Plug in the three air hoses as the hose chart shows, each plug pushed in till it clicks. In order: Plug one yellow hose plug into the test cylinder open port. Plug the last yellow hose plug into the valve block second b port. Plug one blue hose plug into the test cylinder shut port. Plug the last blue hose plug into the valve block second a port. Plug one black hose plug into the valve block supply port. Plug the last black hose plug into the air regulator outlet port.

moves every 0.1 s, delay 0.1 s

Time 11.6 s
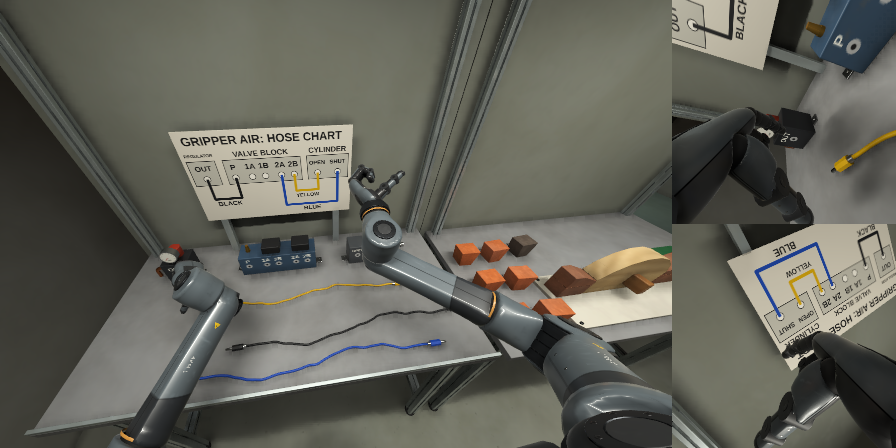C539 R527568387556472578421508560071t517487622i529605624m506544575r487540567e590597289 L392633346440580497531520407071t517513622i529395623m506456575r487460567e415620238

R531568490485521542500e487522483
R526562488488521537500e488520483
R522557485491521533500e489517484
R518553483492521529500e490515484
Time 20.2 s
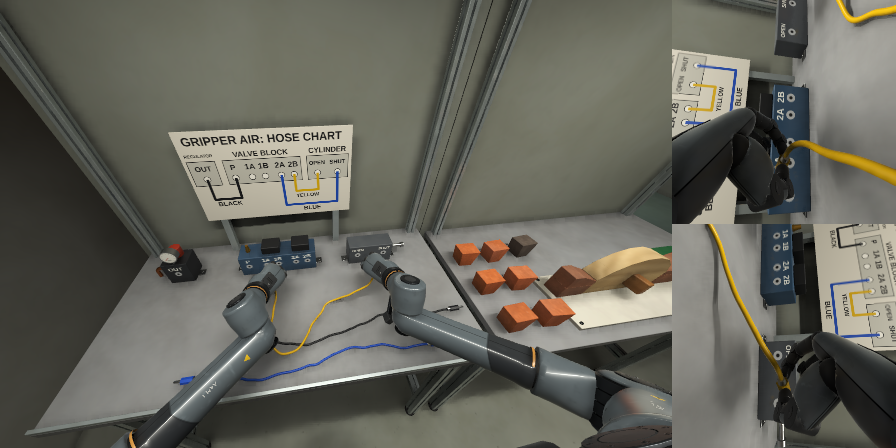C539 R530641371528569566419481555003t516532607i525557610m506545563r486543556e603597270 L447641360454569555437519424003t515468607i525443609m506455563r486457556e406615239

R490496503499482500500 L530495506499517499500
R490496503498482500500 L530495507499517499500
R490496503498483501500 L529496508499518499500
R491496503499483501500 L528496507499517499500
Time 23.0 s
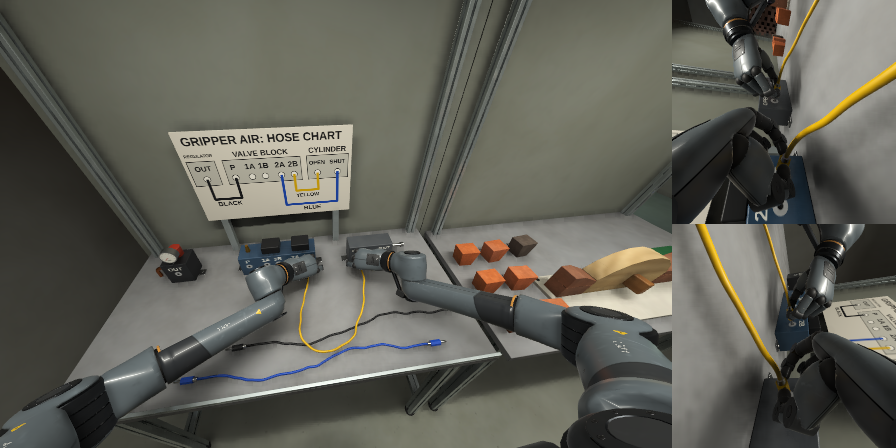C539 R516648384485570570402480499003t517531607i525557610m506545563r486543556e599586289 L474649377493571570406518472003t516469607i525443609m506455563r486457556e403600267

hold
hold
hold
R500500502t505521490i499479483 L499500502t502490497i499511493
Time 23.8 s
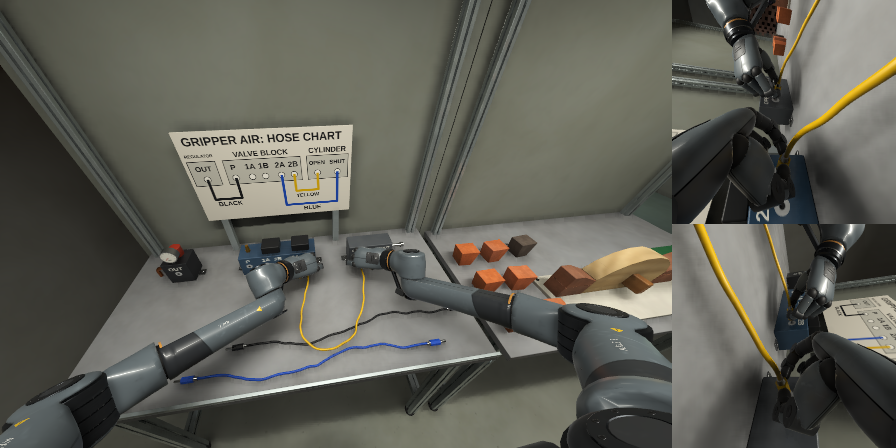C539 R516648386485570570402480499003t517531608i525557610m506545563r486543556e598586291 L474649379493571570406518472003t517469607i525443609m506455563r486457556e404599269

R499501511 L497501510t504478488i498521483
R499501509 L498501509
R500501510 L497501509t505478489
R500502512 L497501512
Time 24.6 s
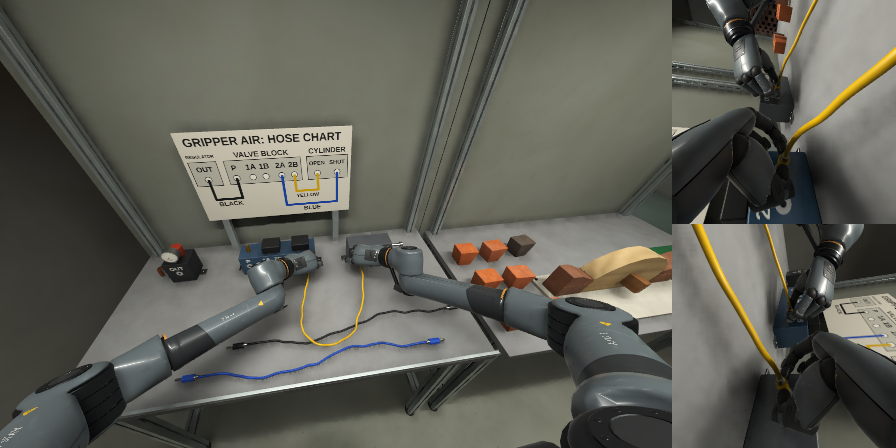C539 R515648390485570570402480499003t517531608i525557610m506545563r486543556e596586295 L473649383493571570406518472003t516468607i525443609m506455563r486457556e405598274

R500502512 L497501512500500500500
hold
hold
R500502508 L498500507
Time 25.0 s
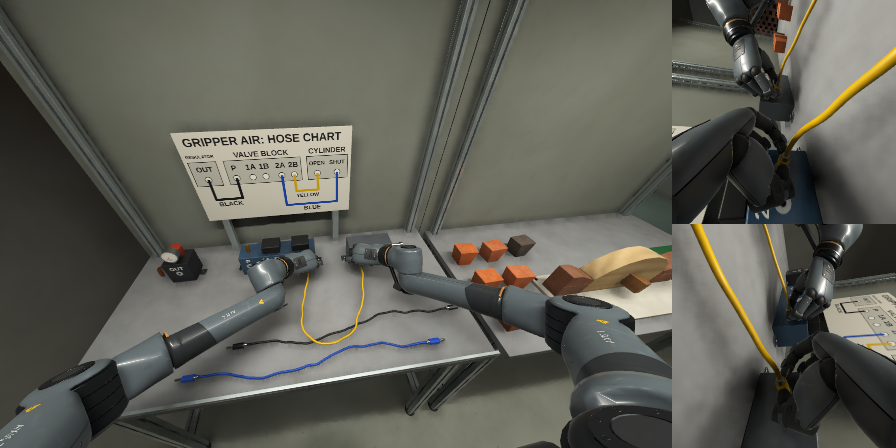C539 R515648391485570570402480499003t517531608i525556609m506545563r486543556e595586296 L473649384493571570406518473003t516469606i525443609m506455563r486457556e405598274

R500501504 L499499503
R501501500 L500499500
R501501498 L501498498
R500501497 L501498497
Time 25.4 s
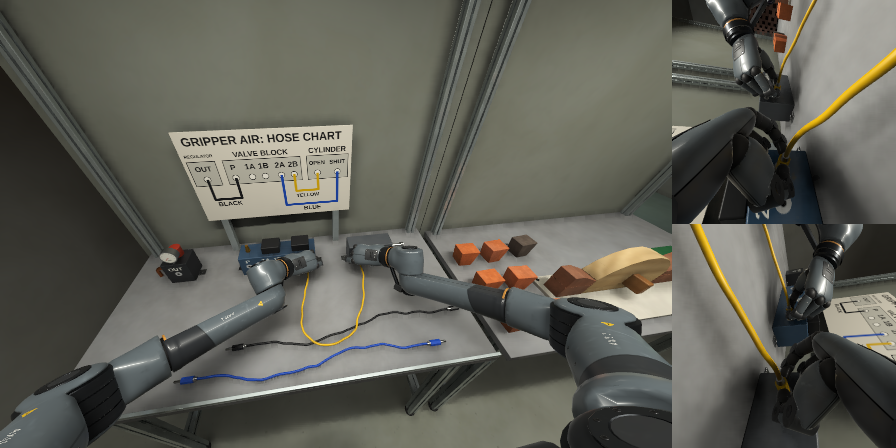C539 R516648389485570570402479500003t517531608i525556610m506545563r486543556e597586292 L474649382493571570406518472003t516468607i525443609m506455563r486457556e405598271

R500501497 L501498496
R499500497
hold
hold
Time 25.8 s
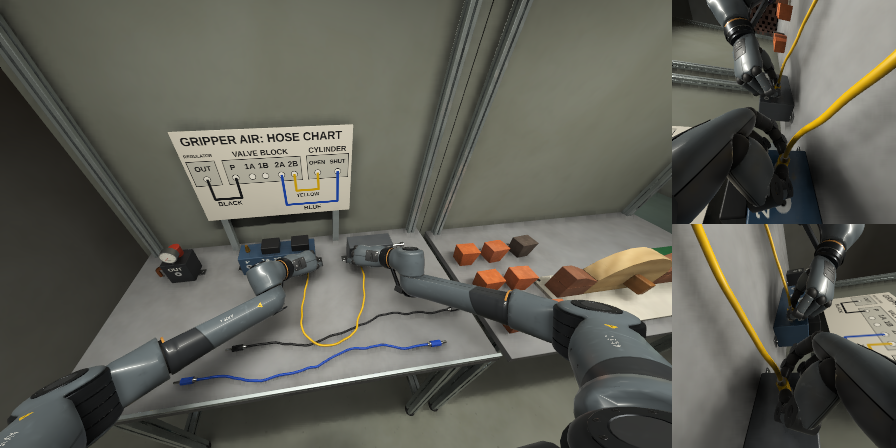C539 R516648387486570570402480500002t515532608i525556611m506545563r486543556e598586291 L474649381493571570406518472002t515468607i525443609m506455563r486457556e404598270

R499500498t503513494i499487491 L501499498t503488495i499512493
R499500499t501500500i500499500 L501499500t500501500i500501500
Rt500499500i500501500 Li500499500
R499500500t500498500i500502500 Lt500502500i500498500
Rt500498500i500502500 Lt500502499i500497499
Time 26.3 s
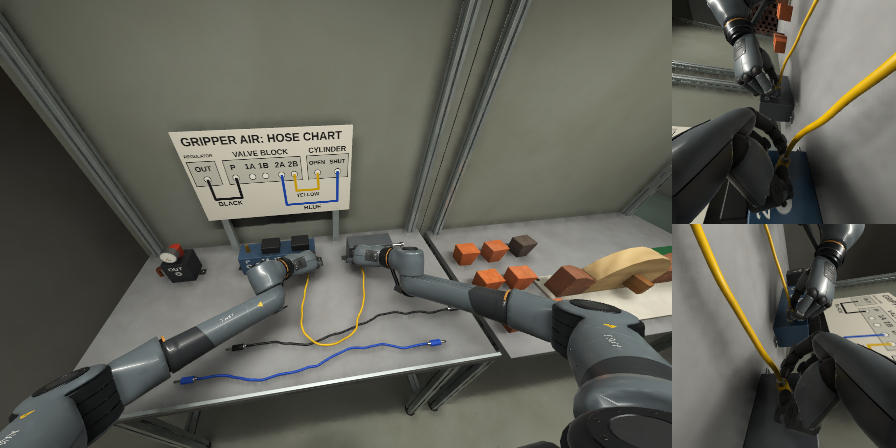C539 R516648388485570570402480500004t515531608i525557611m506545563r486543556e597586292 L474649382493571570406518472004t515469607i525442610m506455563r486457556e404598271

R500498499t500497500i500503500 L500498499t500503500i500497500
R501488494t501492501i501510499m500499504r500498504 L501488493t501508500i501491500m500501504r500501504
R502478486t503491500m500498507r500497506 L502479485t502506501i501492500m500500506r500501505
R505475472t503496499i501507498m500499509r500498508 L503476472t502502500m500499507r500501505
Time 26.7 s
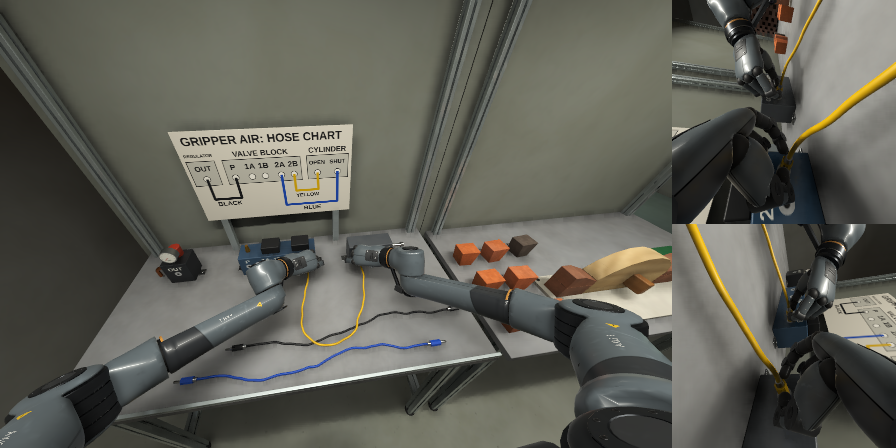C539 R516646387485570570402480499010t515527608i525561611m506545564r486543557e599584291 L474647380493571570406518473010t515473607i525438610m506456564r487458557e403598269

R508479461500501500500t502502499i500502499 L502479461m500500506r500501505
R511487462500506501500m500501505r500500504 L495487460499494500500t501498500m500500505r500501505
R512495470499512501500r500500503 L486495466499488499500m500501504r500501504
R514501476499516501500 L479501471499484499500
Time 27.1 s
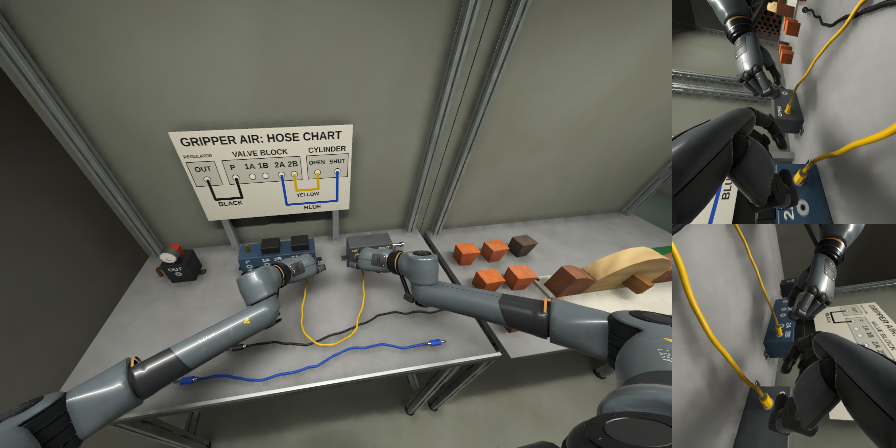C539 R519637373488570570402479503015t517524607i526568609m506544573r487540565e609580281 L474638366491572569407518469015t517475607i526432609m506456572r487459564e396600260

R516503479499517501500m500500501 L476503474500482499500r500500501
R517504480499518502500 L474504475500482499500e508519459
R516503480499518502500 L475504474499482499500e508515461
R517504479499518501500 L475504473499482499500e510514462
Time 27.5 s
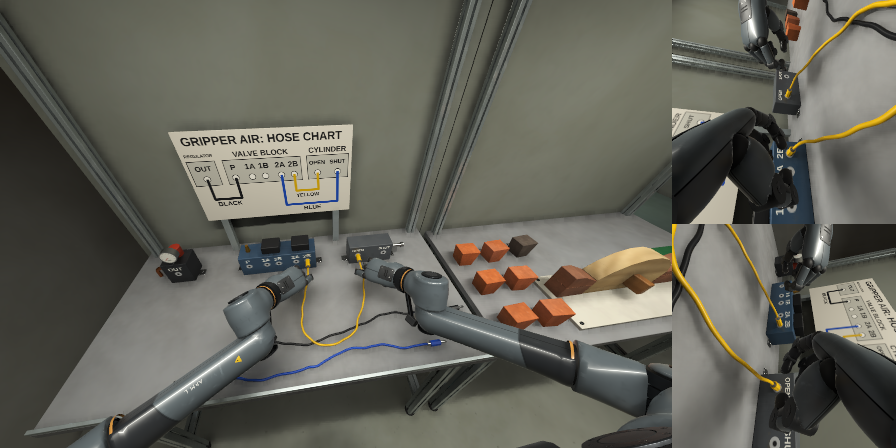C539 R526638363504571570406478528014t517525607i526568609m506544575r487540567e611588266 L464639354476573565418520447014t517475607i526432609m506456575r487460566e398609241

R517504479499518501500 L475504474500482499500e512513462
R516503480499518501500 L475504475500481499500e513511464
R516503480499518501500 L475504474499481499500
R516503480499518501500 L475505474499482499500
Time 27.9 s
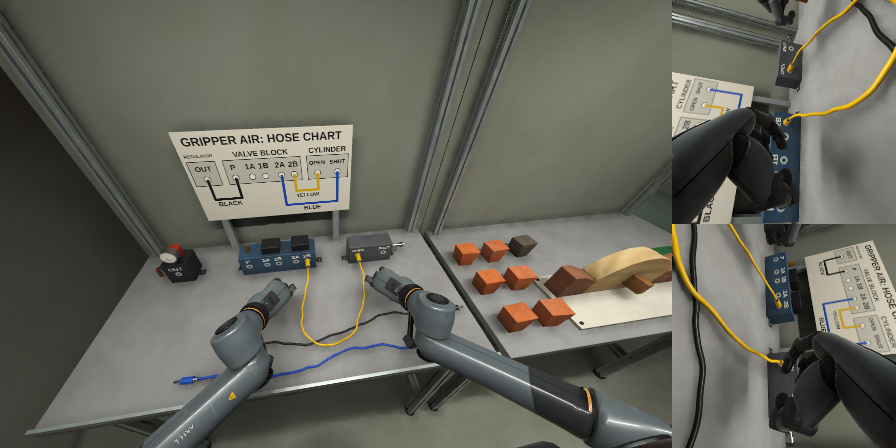C539 R535640354520573565418477552014t517525607i526568609m506544575r487540567e610595252 L452640342462574556435522427014t517475607i526432609m506456575r487460566e402614225

R516504480499518501500 L475504475499482499500
R516503480500518501500 L474504475499482499500
R516503480499518501500 L475504475499482498500
R517504481499517501500 L475505474499482499500
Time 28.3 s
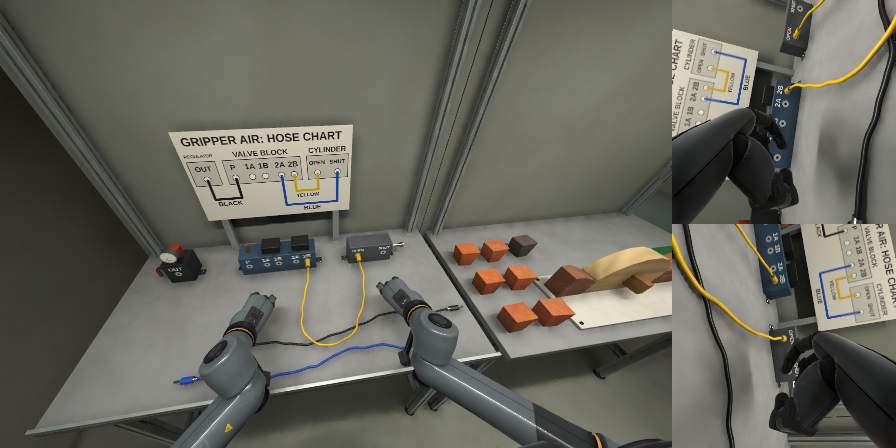C539 R543641345535575556435476572014t517525607i526568609m506544575r487540567e605601239 L441642330451576543458522412014t517475607i526432609m506456575r487460566e408616212

R517503481499517502500 L474504474499482499500
R516503480499518502500 L474504475499482499500
R516504480499518501500e488507483 L475504475499482499500
R516504481499518501500 L475504475499482499500e510497482
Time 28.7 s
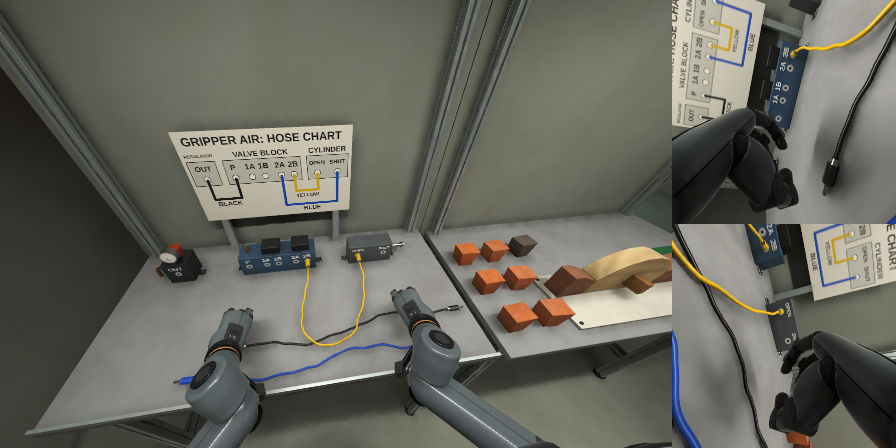C539 R551643336546577544457476587014t517525607i526568609m506544575r487540567e600605229 L429643319443578528483522404014t517475607i526432609m506456575r487460566e413615201

R517503481498517501500 L474503476499482499500e509496484
R517503481498517501500 L475503476499483499500e511497485
R516503482499517501500 L475504476499483499500e511498486
R515503484499515501500 L478503478500484499500
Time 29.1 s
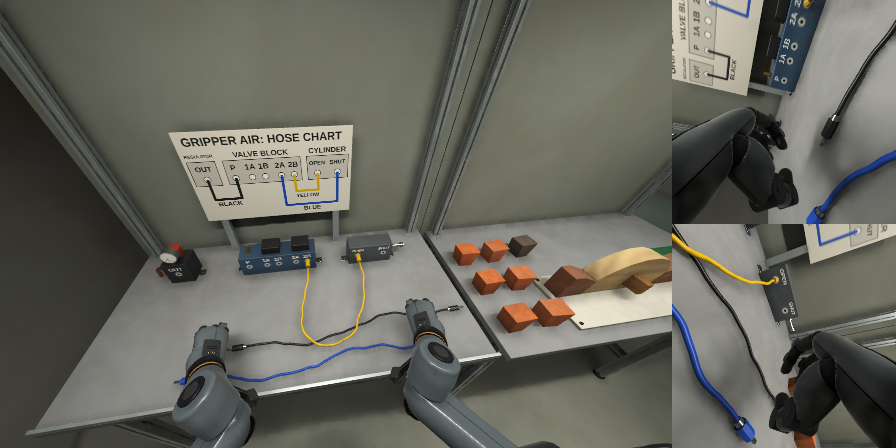C539 R559645327554579529482478596014t517525607i526568609m506544575r487540567e595606221 L418645307440579511509521403014t517475607i526432609m506456575r487460566e418614193

R512502486499513501500 L481502482500487499500
R510502489499510500500 L485501487499490499500
R507501493499507500500 L490501491499493500500
R504501497499504500500 L495501495
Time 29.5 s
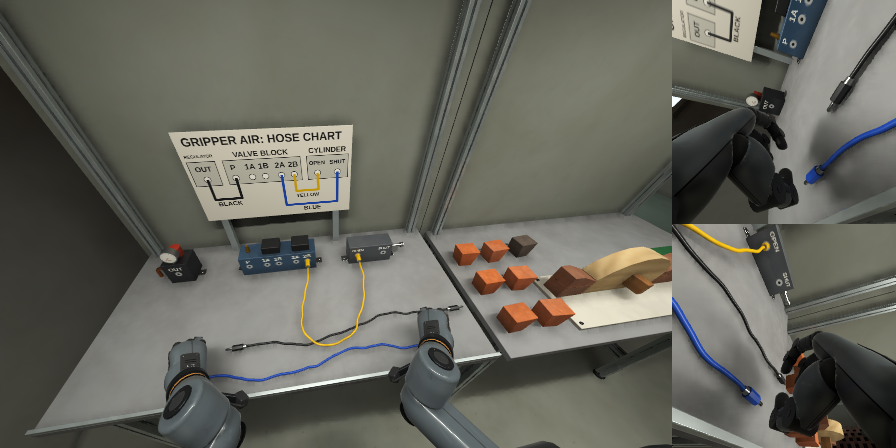C539 R564646320557580517502478598014t517525607i526568609m506544575r487540567e590608217 L409646298441581499529520406014t517475607i526432609m506456575r487460566e422613189

L499501498500499500500
hold
hold
R499505500496500494500 L501505501495500504500
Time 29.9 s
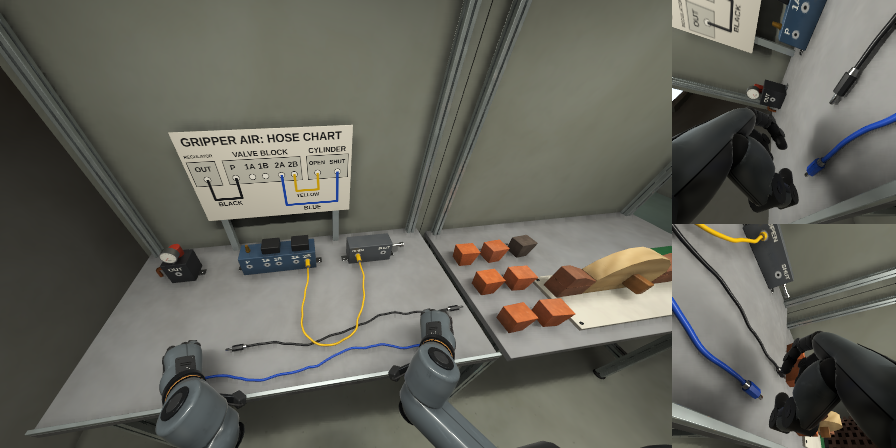C539 R565646319558581514505479598014t517525607i526568609m506544575r487540567e589608216 L408646297441580497532520407014t517475607i526432609m506456575r487460566e422613188

R498511500492500489500 L501511501489499508500
R498513502490500487500 L500514502487499510500
R498515502489501487500 L501516501487499510500
R498518500492501491500 L501519500490499507500
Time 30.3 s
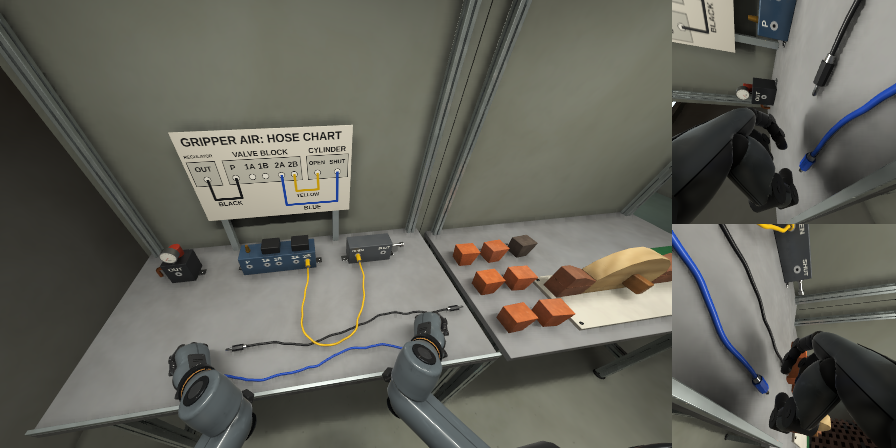C539 R565650319570572505503490599014t517525607i526568609m506544575r487540567e587612221 L408650297432572485531509405014t517475607i526432609m506456575r487460566e423616194

R498520501495500495500 L500520501494500504500
R499514507499497498500 L500515507498503502500
R498507513502495500500 L499508512502505501500
R499504507508496501500e510495501 L499504507509503501500
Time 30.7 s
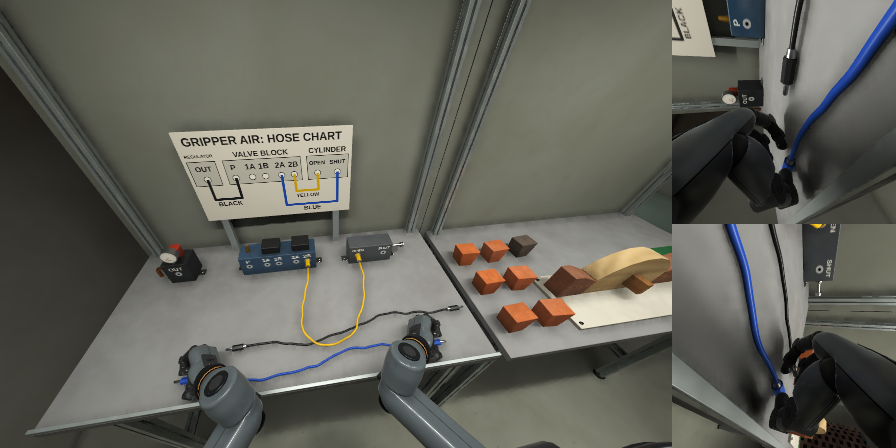C539 R565657320575566502501496600014t517525607i526568609m506544575r487540567e584615226 L408657298427566480529504405014t517475607i526432609m506456575r487460566e424618199

R500503498514498502500 L500503498514501501500
R501502494514499503500 L501502493513501501500
R501501495510500503500 L501501494509500501500
L500501498505500500500
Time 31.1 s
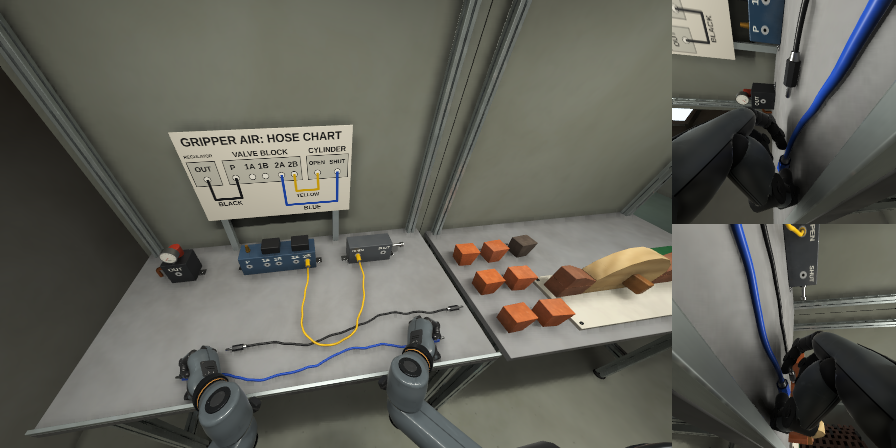C539 R565658322573567515498480598014t517525607i526568609m506544575r487540567e588613224 L408658299426567493527520406014t517475607i526432609m506456575r487460566e421616195

R500501500501500500500
hold
Lt501501501
Rt501502501i500497500 Lt501498501i500503500
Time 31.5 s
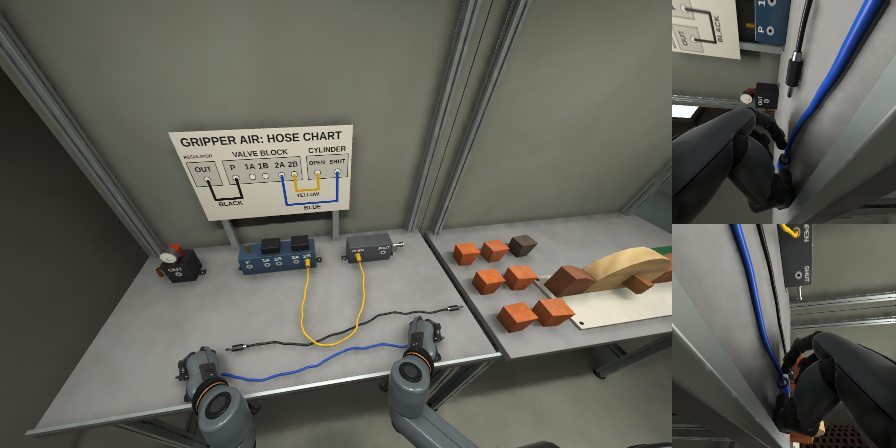C539 R565658321572567518499476597014t517525607i526568609m506544575r487540567e588612223 L408658299426567496526524407014t516475607i526432609m506456575r487460566e421615194

R501500501t501504501i500495500 L499500500t501496501i500506500
Ri500495500
Rt500503500i499495500 Lt501497500i500506500
Rt500502500i499495500 L500500500t500498500i499506500
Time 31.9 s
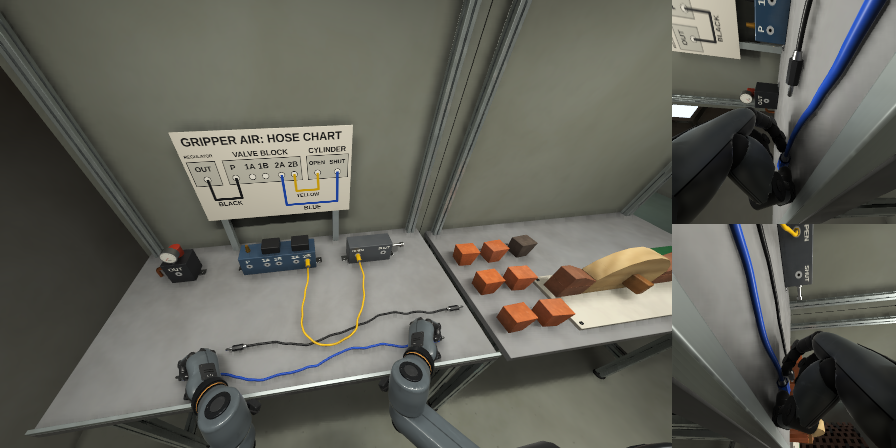C539 R565658321572567517499476597008t517528608i525563609m506544575r487540567e588612223 L408658299426567496527524407008t517471608i525437609m506456575r487460566e421615194

Rt500502500i499495500 Li499506500
Rt500502500i499495500 Lt500498500i499506500
Rt500498499i500499499 Lt501499499i500503498
Rt501505497i500495496m500500499r500500499 Lt501492496i499508494m500500498r500500498
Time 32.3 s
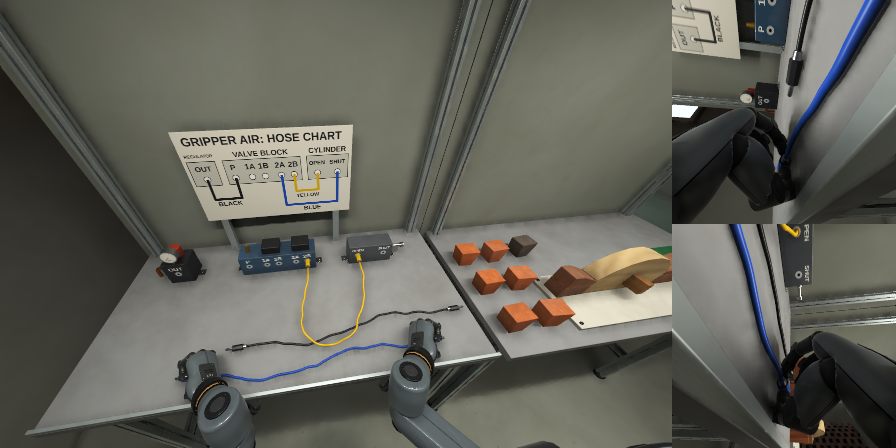C539 R565658321572567518499476597005t517530608i525559610m506544575r487540567e588612223 L408658299426567496527524407005t517470608i525442610m506456575r487460566e421615194

Rt502511494i499489493m500500497r500500497 Lt502486493i499513490m500500497r500500497
Rt503516493i499486492 Lt502484492i499514490
Rt502514494m500500497r500500497 Lt503484493i499516490m500500497r500500497
Rt503516494i499484491m500500497r500500497 L500500500m500500497r500500497
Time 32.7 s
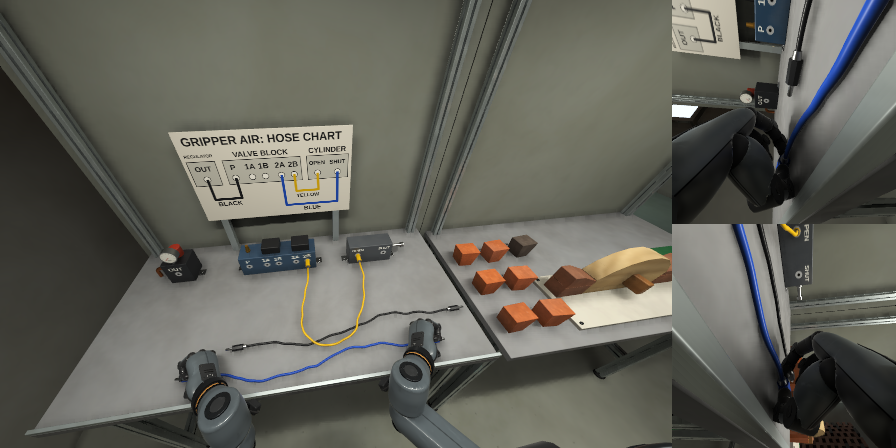C539 R565658321572567518499476597003t517531606i525558609m506544572r487540564e588612223 L408658299426567496527524407003t516469606i525443609m506456572r487460564e421615194

Rt503516493i499484490m500500497r500500497 Lm500500497
Rm500500497r500500497 Lm500500497r500500497
Rm500500497r500500497
Lm500500497r500499497
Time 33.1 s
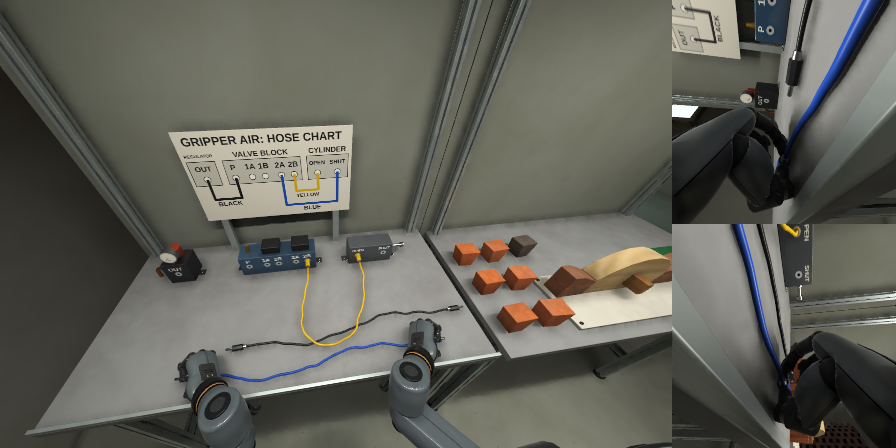C539 R565658321572567518499476597002t516532607i525557610m506544568r487540560e588612223 L408658299426567496527524407002t516468607i525443610m506456568r487459560e421615194

Ri499483489m500500497r500501498
Li499517489m500500497r500499498
hold
Rm500501498r500501498
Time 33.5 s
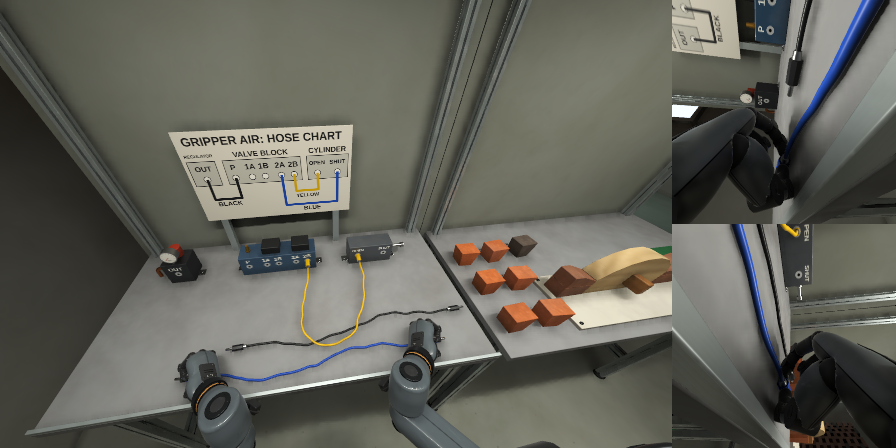C539 R565658321572567518499476597002t516532607i525557610m506544565r487541558e588612223 L408658299426567496527524407002t515468607i525443610m506456565r487458557e421615194

Lm500499499r500499499
R500498500 L500498500e496500501
R500486501 L500486500
R499475502500499500500 L502474503500501500500
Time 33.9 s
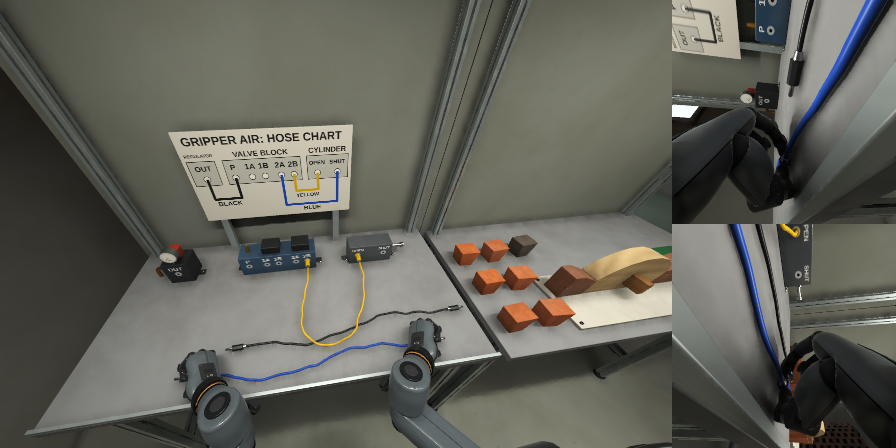C539 R565658321572567518499476597003t516532607i525557610m506545564r486542556e588612223 L408658299426567496527524407003t515468607i525443610m506455564r486458557e420615194

R497475507500494500500 L509474510500507499500
R495481514499488500500 L517481517501513499500
R493488519499484500500 L521488523502516498500
R492493522499482500500 L523493526502517497500
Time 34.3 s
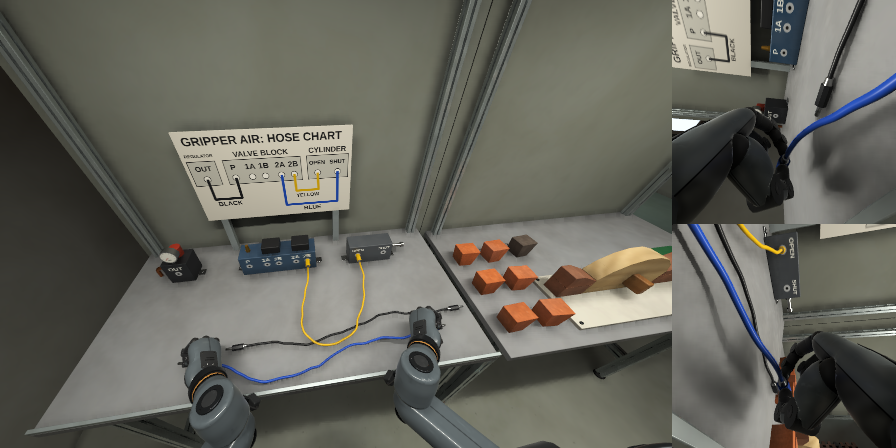C539 R563647326569567526486477596003t515532607i525557610m506545564r486542556e592610224 L413648304427568506514524404003t515468607i525443610m506455564r486457556e418615194

R492495522499481500500 L523495526502518497500
R492495522499481500500e522484515 L523496526502519497500
R492495522499481500500e522483517 L523495526503519497500
R492495522499482501500e519484517 L523496526502519497500t506485493i499517487
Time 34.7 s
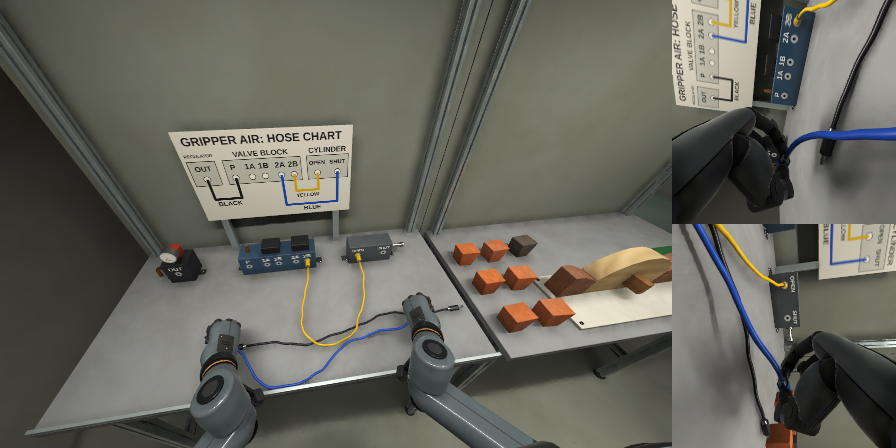C539 R559645336560567543460479589003t515532607i525557610m506545564r486542556e600605230 L423645317434570527489527404003t515468607i525443610m506455564r486457556e413615199

R492495522499482501500e518484517 L523496526502519497500
R492495522499482501500t505515493i499483487r500501500e517482518 L523495526502518496500
R492495522499481501500 L522495526502518496500
R493495522499481500500 L522495526502519497500
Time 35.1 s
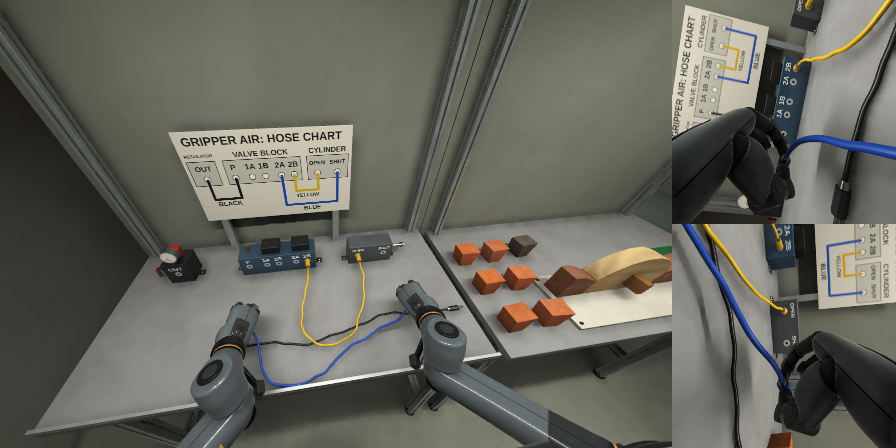C539 R555643345548568555440479577003t515532607i525557610m506545564r486542556e608598238 L433644327446572544467530410003t516469607i525443610m506455564r486457556e407614206

R493495523499482500500 L522496527502519497500
R493495523499482501500 L521496527502518496500e482494528
R493495523499481501500 L521496527502518496500e482492529
R493495523499481500500 L521496527502519497500
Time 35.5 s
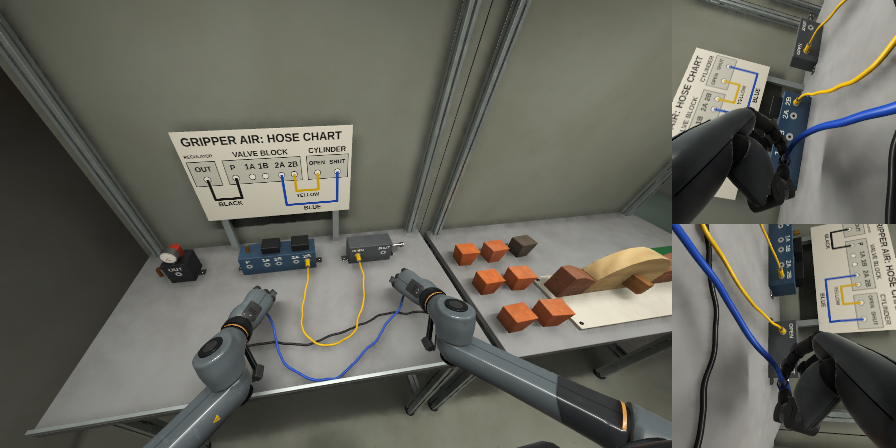C539 R551641355531569566421480558003t516532607i525557610m506545564r486543556e614590247 L443642340463572559446535424003t516469607i525443610m506455564r486457556e400612217

R493495523499482500500 L522495527502519496500
R493495523499482500500 L522496527502519496500
R493496523499482500500 L521496528502519497500
R493496523498482501500 L520495528502518497500
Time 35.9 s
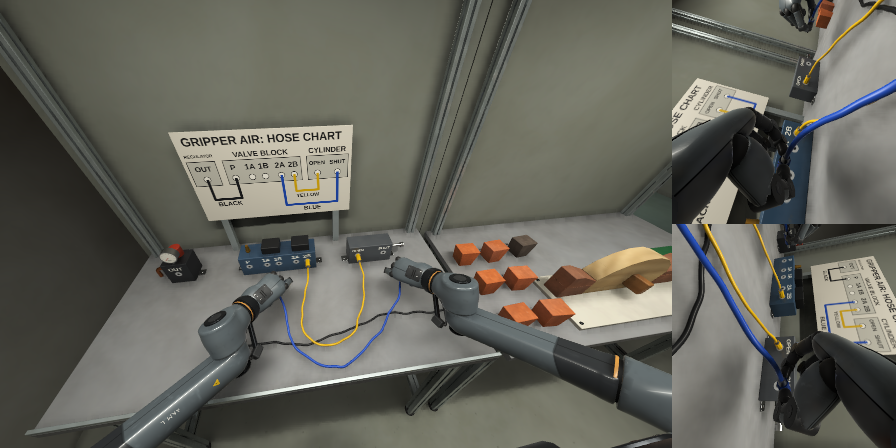C539 R547638367509570571407481531003t516532607i525557610m506545564r486543556e616582259 L455640354487571569426540445003t516469607i525443610m506455564r486457556e394608231

R494496521498484501500 L518496525502516497500
R496495518499486500500 L516497521501514497500
R497496513500489500500 L512497516501511497500
R497497508500493500500 L508497511501507498500
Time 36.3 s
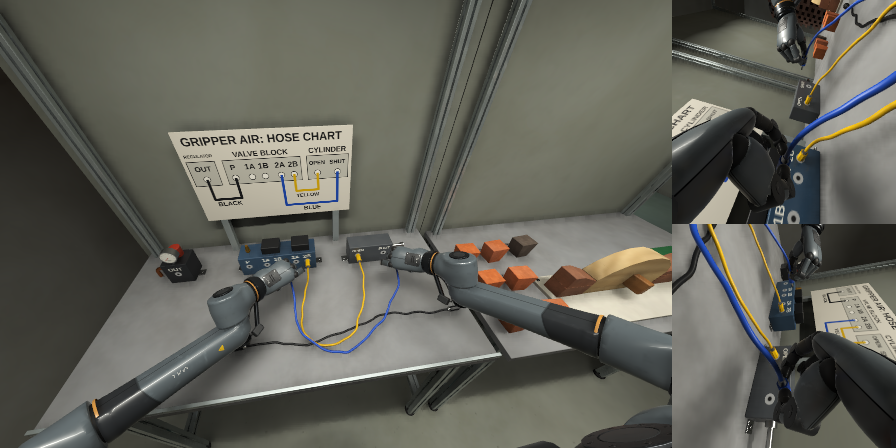C539 R544637375494571570402481511003t516532607i525557610m506545564r486543556e615576271 L463638363504569572418544463003t517469607i525443610m506455564r486457556e392602246

R498499504499496500500 L504499505500504499500
hold
hold
hold
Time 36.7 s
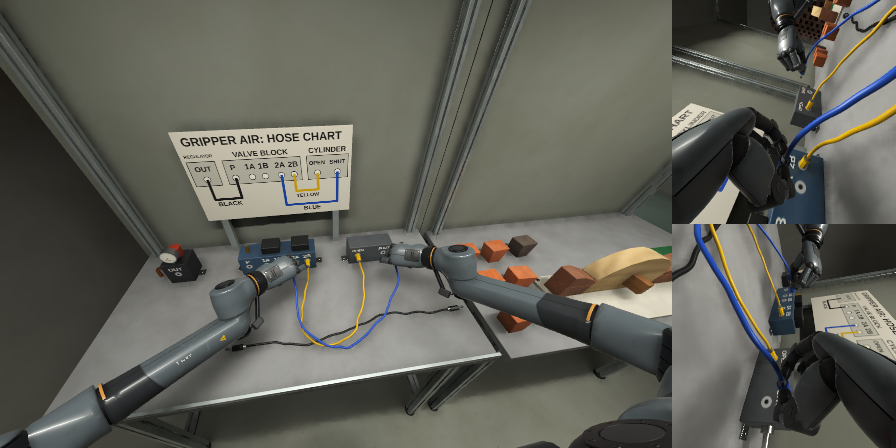C539 R543636377489571569402481504003t516532607i525557610m506545564r486543556e614574275 L465638366510569572416545469003t517469607i525443610m506455564r486457556e392600251

R499511502501499500500 L501510502500501500500
R498522505501498501500 L501520506500503500500
R496527507502498501500 L501526509500503500500
R496525510502497500500 L501524511500503500500
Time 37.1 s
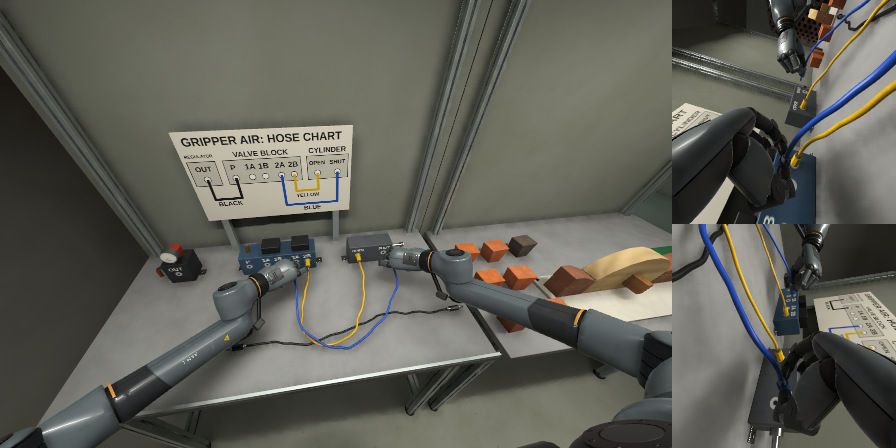C539 R542642379487570570402480502003t516532607i525557610m506545564r486543556e612579275 L465643368512569572416545471003t517469607i525443610m506455564r486457556e394601253

R497516511 L499515512
R498505513 L498505512
R498501510 L498501510
R499500507 L498500507
